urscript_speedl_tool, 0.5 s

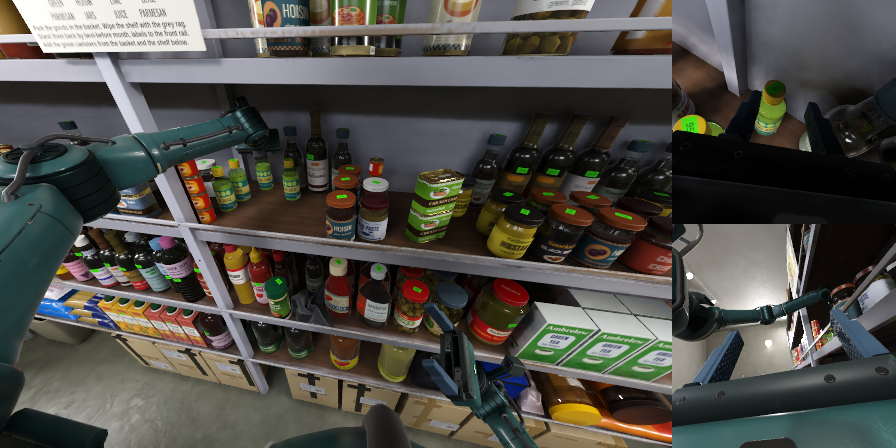R 172 392 215, -62 -75 23, 34 1 94, 100. L -223 209 688, -19 50 84, 97 -1 23, 50. Base. Head 10 35. Camera 1438, 0 57 82, 100 0 0

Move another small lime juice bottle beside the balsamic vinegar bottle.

speedl(in_tool([0.000, 0.000, 0.000, 0.00, 0.00, 0.00]), a=5) # right
rq_move(23) # right
speedl(in_tool([0.000, -0.022, 0.052, -0.07, -0.13, 0.02]), a=5) # left
rq_move(138) # left
set_base([0.000, 0.000, 0.000])
set_head([0.00, 0.00])
